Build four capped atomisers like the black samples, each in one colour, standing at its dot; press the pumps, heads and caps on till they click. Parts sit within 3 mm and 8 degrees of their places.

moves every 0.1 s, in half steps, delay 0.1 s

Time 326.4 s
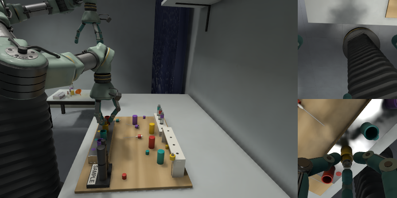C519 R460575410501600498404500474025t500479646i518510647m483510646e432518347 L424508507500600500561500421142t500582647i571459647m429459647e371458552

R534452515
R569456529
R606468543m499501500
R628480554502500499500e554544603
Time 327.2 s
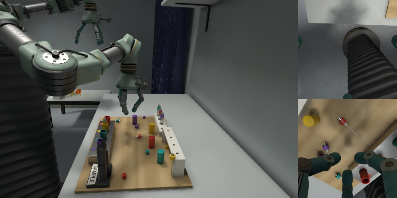C519 R484567420500600499403500474026t500479646i518511647m481511646e443521365 L424508507500600500561500421142t500582647i571459647m429459647e371458552

R641496560
R633502556
R605512545500498500500
R572518532
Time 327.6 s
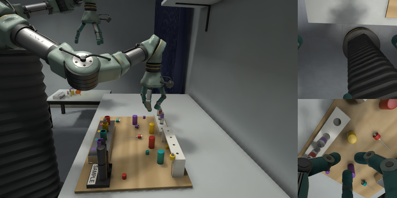C519 R507567429500600500403500474027t500479646i518511647m481511646e452523388 L424508507500600500561500421142t500582647i571459647m429459647e371458552

R539516517
R515510507
hold
hold
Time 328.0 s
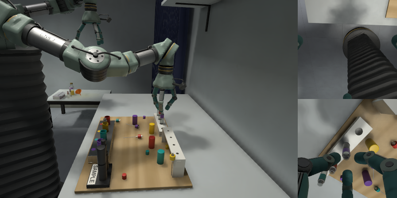C519 R517570433499600500404499473027t500479646i518511647m481511646e455520400 L424508507500600500561500421142t500582647i571459647m429459647e371458552

hold
hold
hold
hold
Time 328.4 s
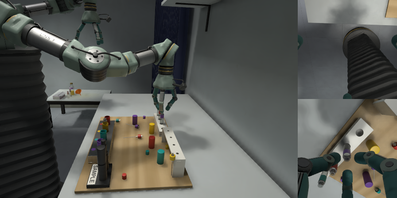C519 R517570433499600500404499473027t500479646i518511647m481511646e455521401 L424508507500600500561500421142t500582647i571459647m429459647e371458552

hold
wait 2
R494500500
R494508500
R494522502499502498500
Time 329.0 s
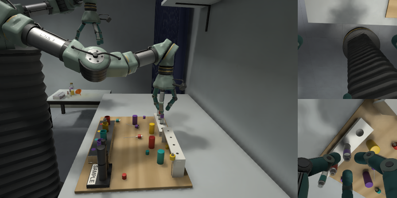C519 R517570433500600500404500473027t500479646i518511647m481511646e455521401 L424508507500600500561500421142t500582647i571459647m429459647e371458552

R494532502
R494532500
R494524500
R496514500
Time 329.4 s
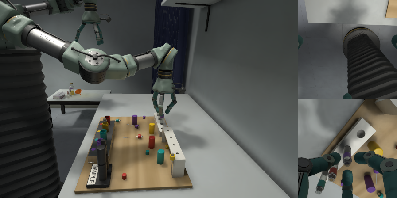C519 R517575433500600500403500474027t500479646i518511647m481511646e454523401 L424508507500600500561500421142t500582647i571459647m429459647e371458552

hold
hold
hold
R494496500
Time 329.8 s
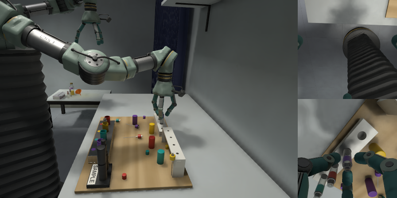C519 R517577433500600500403500474027t500479646i518511647m481511646e454523401 L424508507500600500561500421142t500582647i571459647m429459647e371458552

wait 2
Rt500503500i496498500m503498500
Rt500504500i496497500m504498500
Ri496497500m504498500
Rt500504500i495497499m504498500
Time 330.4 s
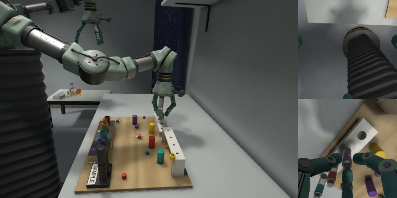C519 R517577433500600500403500474020t500482646i515509647m484510646e454523401 L424508507500600500561500421142t500582647i571459647m429459647e371458552

Rt500504501i495497500m504498501
Rt500504500m504498500
Rt500502500i501500500m505497500
Rt500504498i495497497m505497497
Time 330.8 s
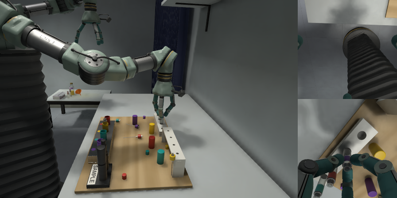C519 R517577433500600500403500474013t500485647i512507647m487508647e454523401 L424508507500600500561500421142t500582647i571459647m429459647e371458552

Rt500510495i487492492m512493493
Rt500512494i484491491m514492491
R496492500m513492492
R496478500
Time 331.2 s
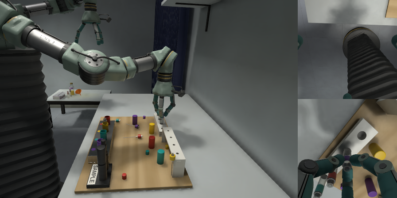C519 R517577433500600500403500474010t500486646i511506646m489507646e454523401 L424508507500600500561500421142t500582647i571459647m429459647e371458552

R493458498
R486428490i486491491m514492492
R472404478
R449404451t500512494i485491491m515492491
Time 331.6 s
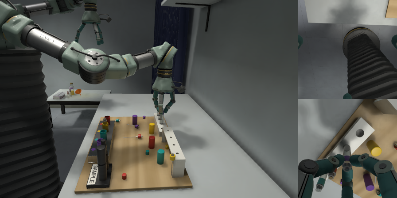C519 R516571433500600500403500474010t500486646i511506646m489507646e454522400 L424508507500600500561500421142t500582647i571459647m429459647e371458552

R425422426t500513493i484490490m516491490
R404450406t500515492i482489488m517490489
R392468396i481488487m518489488
R385480394t500515492e445480345
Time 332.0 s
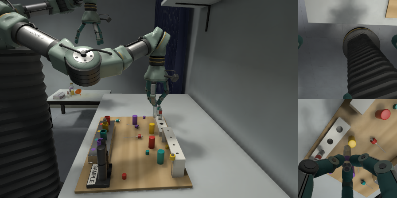C519 R506560422501600500403501474010t500487646i510506646m489507646e452520384 L424508507500600500561500421142t500582647i571459647m429459647e371458552

R384484392e438468348
R384486392m518490488e429458354
R389488395e426434357
R404488410
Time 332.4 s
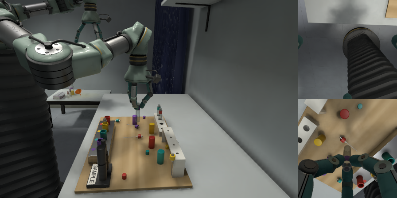C519 R489558406501600500403501474009t500487646i510506646m489507646e443515359 L424508507500600500561500421142t500582647i571459647m429459647e370458552

R422488429
R438490444e455440432
R445492452e457468448
R445494450e449504455
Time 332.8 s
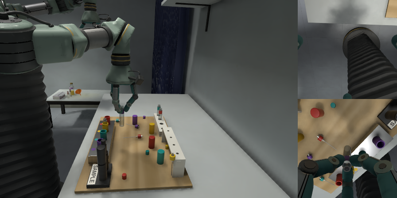C519 R477557395501600500403501474009t500487646i510506646m489507646e433504342 L424508507500600500561500421142t500582647i571459647m429459647e370458552

R437496443e437536458
R430498435
R435502435
R444508444
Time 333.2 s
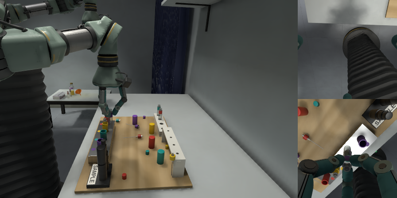C519 R468557387500600500403500474009t500487646i510506646m489507646e423507335 L424508507500600500561500421142t500582647i571459647m429459647e370458552

R462510461
hold
Ri482487487
hold
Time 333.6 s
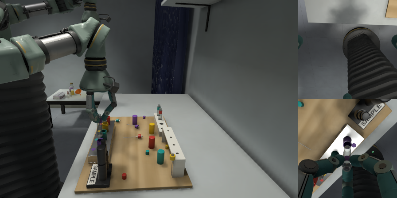C519 R463559381500600500403500474009t500487646i510506646m489507646e414514331 L424508507500600500561500421142t500582647i571459647m429459647e370458552

hold
hold
hold
R496500500
R496504501499500498500
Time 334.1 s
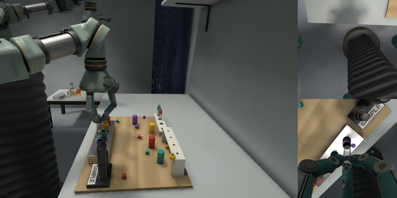C519 R463559381500600500403500474009t500487646i511506646m489507646e414514331 L424508507500600500561500421142t500582647i571459647m429459647e371458552

R496508501499500496500
R496510501498500494500t501516491m517489489
R496510501498500494500
R494512502
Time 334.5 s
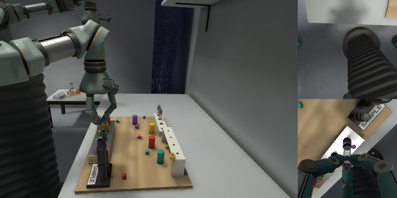C519 R463560381502600499403501474009t500487646i511506646m489506646e414515331 L424508507500600500561500421142t500582647i571459647m429459647e371458552

R496512500
R496514500
R497514499
R496514500
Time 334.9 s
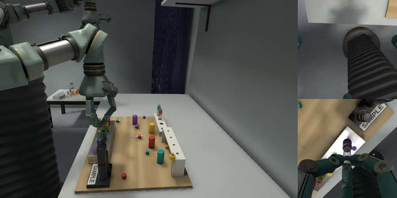C519 R462563381503600498403502474009t500487646i511506646m489506646e413517332 L424508507500600500561500421142t500582647i571459647m429459647e371458552

R496512501
R496512501
R498512501
R497512499
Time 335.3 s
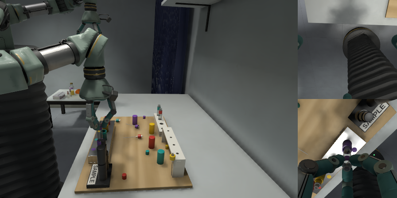C519 R462565381503600498403502474009t500487646i511506646m489506646e412519332 L424508507500600500561500421142t500582647i571459647m429459647e371458552

R496512500
R496512500
R496514500
R498514501e495524510
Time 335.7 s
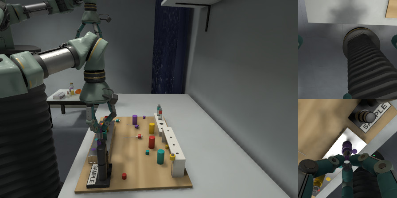C519 R462568381503600498403502474009t500487646i511506646m489506646e411521333 L424508507500600500561500421142t500582647i571459647m429459647e371458552

R498514501e495524510
R498512501
R496512500
R496512500
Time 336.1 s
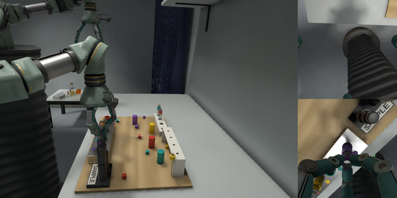C519 R463570381503600498403502474009t500487646i511506646m489506646e410524334 L424508507500600500561500421142t500582647i571459647m429459647e371458552

R496512500
R498514501
R498514501t501516491i482487487m516490490
R498514501
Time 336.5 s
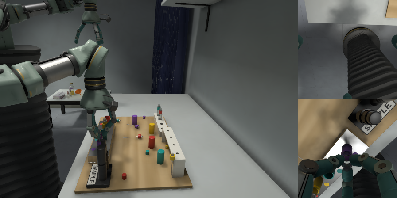C519 R462573381503600498403502474009t500487646i511506646m489506646e409526335 L424508507500600500561500421142t500582647i571459647m429459647e371458552

R496512500
R496512500
R496510500
hold
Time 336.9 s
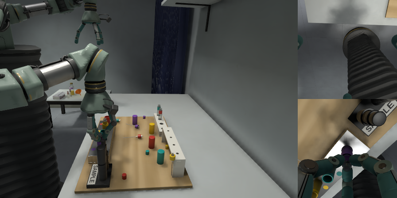C519 R462575381503600498403502474009t500487646i511506646m489506646e409528336 L424508507500600500561500421142t500582647i571459647m429459647e371458552

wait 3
Rt501515492i483487488
Rt500508496i491494495m508495496
R498496501t500499500i500500501m500500501
Rt500498500i501501500m499501500
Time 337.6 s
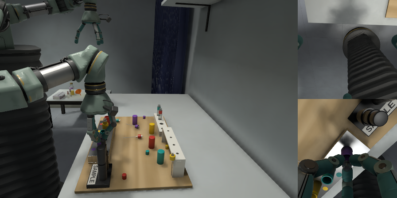C519 R462576381503600498403502474010t500486646i511506646m489506646e408529336 L424508507500600500561500421142t500582647i571459647m429459647e371458552

Rt500498500i503501500m498501500
R497496499t500497499i503502499m497502499
R496494500t500495500i506504500m495503500
R496492500
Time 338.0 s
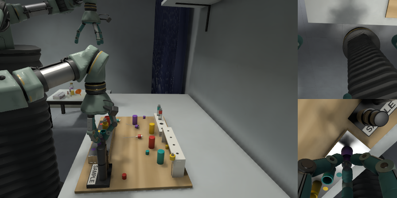C519 R463576381503600498403502474016t500483646i513507646m486508646e408529336 L424508507500600500561500421142t500582647i571459647m429459647e371458552

R496486501
R498474501m498501500
R501458504
R518444525
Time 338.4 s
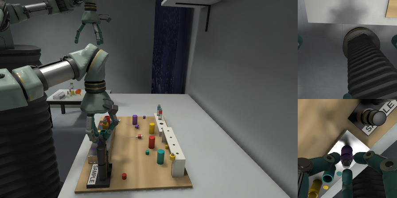C519 R462574381503600498403503474026t500479647i518511647m482510647e409528335 L424508507500600500561500421142t500582647i571459647m429459647e371458552

R538438550e580436514
R556452573e600442537
R566472584501500502500
R570488589
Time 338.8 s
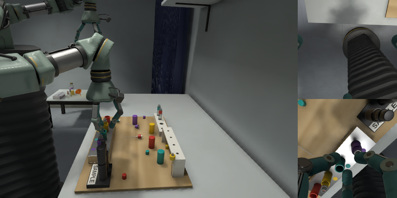C519 R467567386503600498403502474026t500479647i518511647m481511647e418519336 L424508507500600500561500421142t500582647i571459647m429459647e371458552

R573498590e586520589
R574502594502500499500e577546606
R580504602e573558624
R588504612502498499500e575552640
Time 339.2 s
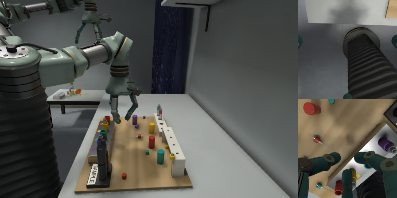C519 R479566400502600498403501474026t500479647i518511647m481511647e432518348 L424508507500600500561500421142t500582647i571459647m429459647e371458552

R593502619e574544656
R596504622502498499500e568538667
R597504624e561528676
R596504622502500499500e553516683
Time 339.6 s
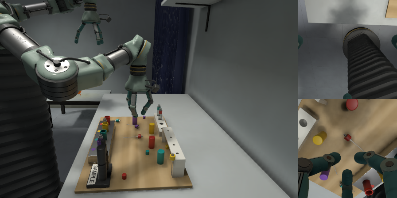C519 R493568416501600499403501474026t500479647i518511647m481511647e443526369 L424508507500600500561500421142t500582647i571459647m429459647e371458552

R593504621
R587504616500498500500
R572504599500498500500
R552502574
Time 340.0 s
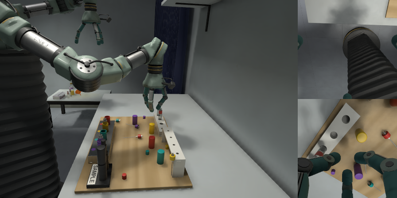C519 R508569435500600500403500474026t500479647i518511647m481511647e451527396 L424508507500600500561500421142t500582647i571459647m429459647e371458552

R530500544
hold
hold
R496496501
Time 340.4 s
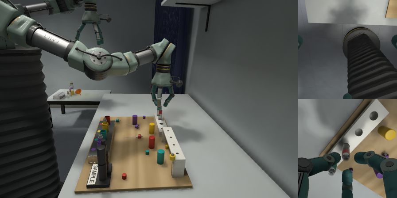C519 R516570444500600500404499473026t500479647i518511647m481511647e454522410 L424508507500600500561500421142t500582647i571459647m429459647e371458552

hold
hold
R494504502
R494510502
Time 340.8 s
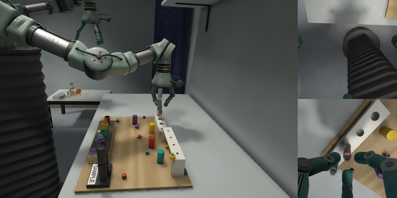C519 R516570444500600500404500473026t500479647i518511647m481511647e454522410 L424508507500600500561500421142t500582647i571459647m429459647e371458552

R494524500
R494532500
R494534500500502500500
R494526500
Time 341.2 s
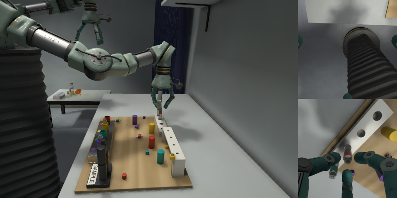C519 R516573445500600500404500473026t500479647i518511647m481511647e454523411 L424508507500600500561500421142t500582647i571459647m429459647e371458552

R494514500
R494506500500500500500
hold
hold
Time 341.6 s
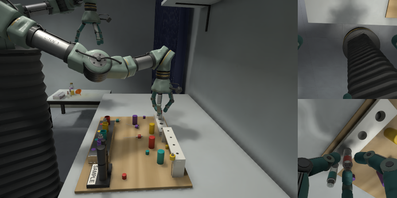C519 R516577445500600500403500474026t500479647i518511647m481511647e453524411 L424508507500600500561500421142t500582647i571459647m429459647e371458552

R496494500
R496494500
Rt500504500i496498500m504498500
Rt500505500
Rt500505500i496497500m504498500
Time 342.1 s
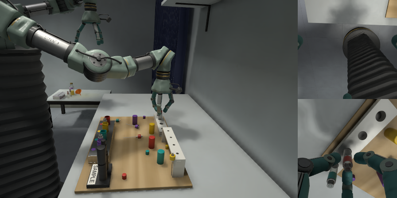C519 R516577445500600500404500474023t500481647i517510647m483510647e453524411 L424508507500600500561500421142t500582647i571459647m429459647e371458552

Rt500505500i496497500m505497500
Rt500505500i496497500
Rt500505500i495498500m505497500
Rt500501499i498499499m502499499
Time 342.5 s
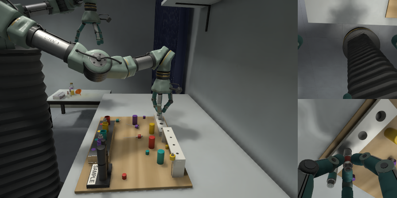C519 R516577445500600500404500474013t500486647i513507647m487507647e453524411 L424508507500600500561500421142t500582647i571459647m429459647e371458552

Rt500506497i491495495m509495495
Rt500512493i484490489m516491489
Rt500516491i479488486m520489486
R494494500m519490488
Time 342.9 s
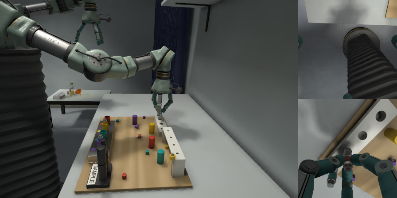C519 R516577445500600500404500474010t500488646i512506646m489506646e453524411 L424508507500600500561500421142t500582647i571459647m429459647e371458552

R494480500i480489487
R494460500
R489426498
R478400493
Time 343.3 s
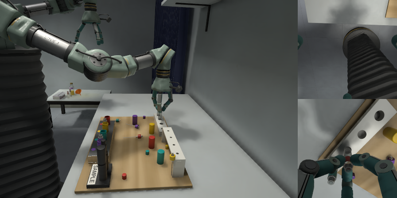C519 R516575445500600500404500474009t500488646i512507646m489506646e454523411 L424508507500600500561500421142t500582647i571459647m429459647e371458552

R449394483500502500500e507486446
R418408471499504498500e506482397
R386440460500504500500e498480360
R364468453
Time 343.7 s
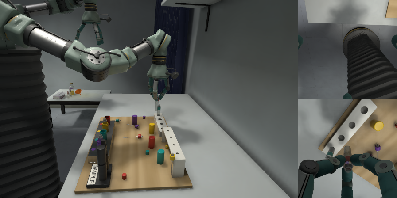C519 R509560443501600500403501475009t500488646i512507646m489506646e455521404 L424508507500600500561500421142t500582647i571459647m429459647e371458552

R352490449500504504500
R348500449
R348504451500506504500
R351504452
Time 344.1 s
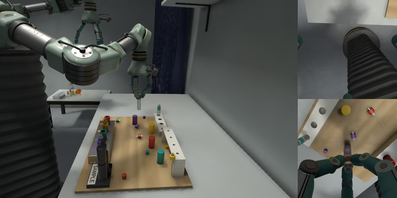C519 R488558435501600500403501477009t500488646i512507646m489505645e452518380 L424508507500600500561500421142t500582647i571459647m429459647e371458552

R354504453500506504500t500513493i480487486m519494489e465484408
R361504455m519496490
R385502463499504503500
R414500471
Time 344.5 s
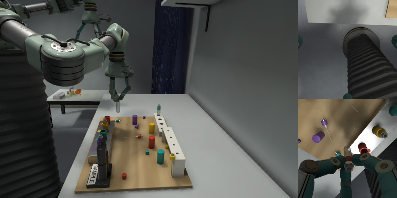C519 R467559429501600500402501479008t500489645i512508647m489503645e446515365 L424508507500600500561500421142t500582647i571459647m429459647e371458552

R447500484i480486486m519497490
R471500492
hold
hold
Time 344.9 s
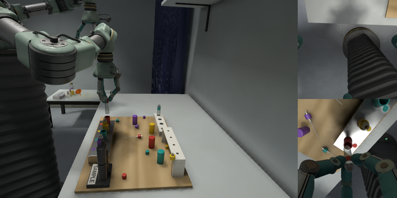C519 R459559426500600500402500480008t500489645i513507647m490504645e444513359 L424508507500600500561500421142t500582647i571459647m429459647e371458552

hold
Ri479486485m519497490
hold
R498500501496500501500
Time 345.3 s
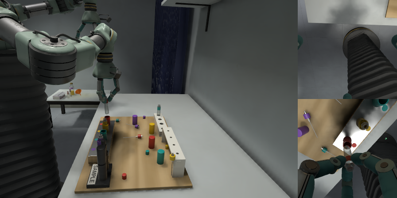C519 R458559426500600499402500480008t500490645i514506647m491506645e444513359 L424508507500600500561500421142t500582647i571459647m429459647e371458552

R499502503493500503500
R501506504491500504500t501511494i476488485m516495491
R502508506491500504500
R501510504492500501500t501511494i474490484
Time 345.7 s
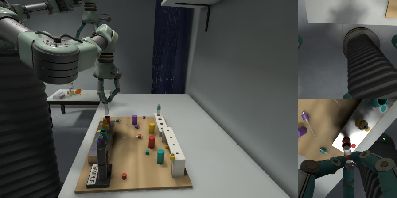C519 R459560426498600496402497480009t500490645i516505647m492507645e445513360 L424508507500600500561500421142t500582647i571459647m429459647e371458552

R499510503
R496512501
R496512500
R496514500t501511494
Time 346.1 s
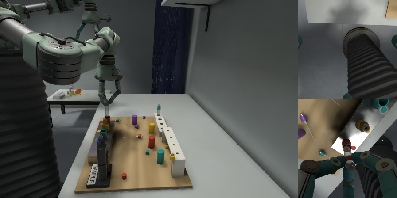C519 R459562426498600493402496480009t500490645i515506647m492507645e446514362 L424508507500600500561500421142t500582647i571459647m429459647e371458552

R497512499t501511494m515494491
R498512501t501511494i474490483
R498512501t502510494
R496514501t502510494i474490483
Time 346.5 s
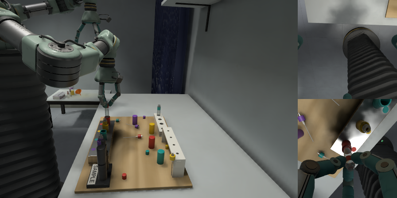C519 R459565426498600493402496480008t500490645i515507647m491506645e445516362 L424508507500600500561500421142t500582647i571459647m429459647e371458552

R496514501t502510495
R496514500t502510495i475488484
R496512500t502510495m517496491
R497512499t502510495
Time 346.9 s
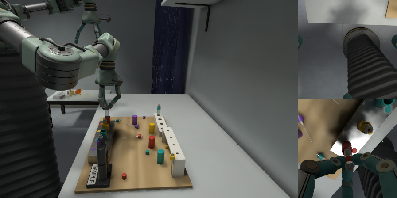C519 R459567426498600493402496480008t500490645i513508646m490505645e444517362 L424508507500600500561500421142t500582647i571459647m429459647e371458552

R496512501t502510495
R498512501t502510495
R496514501t502510495m517497492
R497514499t502510495e494520507
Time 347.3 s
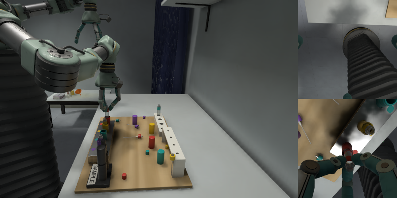C519 R459570426498600493402497480008t500490645i513508646m490506645e443519362 L424508507500600500561500421142t500582647i571459647m429459647e371458552

R496514500t502510495i475487483
R497512499t502509495m517497491
R497512499t502509495
R498512501t502509495
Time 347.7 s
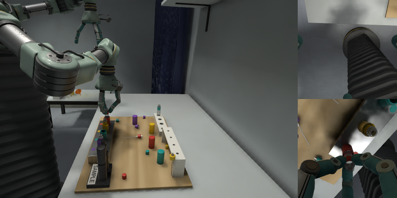C519 R459572426498600493402496480009t500490645i513508646m490506646e442521362 L424508507500600500561500421142t500582647i571459647m429459647e371458552

R496512501t502509495
R496514501t502509495
R496512501t502509495m517498491
Rt502509496
